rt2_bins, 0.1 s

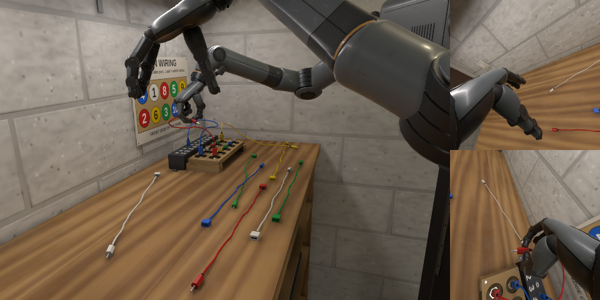R 601 -369 1035, -11 4 -99, 90 43 -9, 0, tips 15 35 107, 25 55 109, 6 45 63, -14 43 57. L 587 152 1189, 0 0 -100, -100 0 0, 96, tips 17 13 122, 29 -106 123, 6 -107 125, -18 -107 121. Base. Camera 531 669 1226, -4 -96 -27, -100 4 -2

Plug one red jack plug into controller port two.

0 131 119 129 118 118 111 255 128 128 128 128 128 128 128 128 128 128 128 128 128 128 128 128 128 128 0 128 128 128 128 128 128 128 128 128 128 128 128 128 128 128
